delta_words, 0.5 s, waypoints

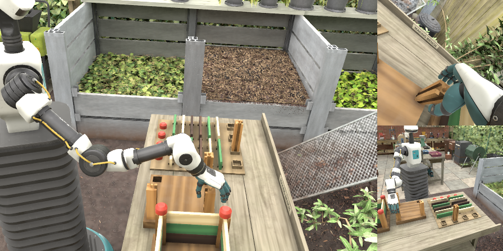R 131 882 943, 1 100 0, 100 -1 4, 68, tips 15 2 124, 21 86 125, 4 85 125, -13 85 122, -27 87 110. Base. Camera 1045, 3 53 85, 100 -5 0

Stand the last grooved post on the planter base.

R right 1 up 31 away 1 tipaway 0 close 6t500505501i500501500m500500500r500501500l500501500 B500500500
